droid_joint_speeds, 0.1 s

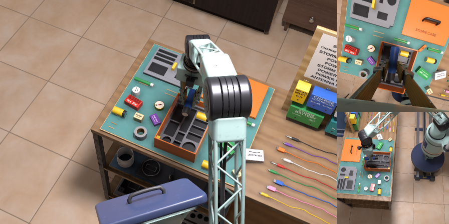R joints -16 32 95 1 53 23, 779 224 984, -2 1 -100, -12 -99 -1, 31. Torso joints 20. Base. Camera -346 174 2612, 54 6 -84, 18 -98 4

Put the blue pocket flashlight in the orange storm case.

[0.02, 0.05, 0.15, 0.01, -0.19, 0.32, 0.87, 0.000, 0.000, 0.000, 0.00]
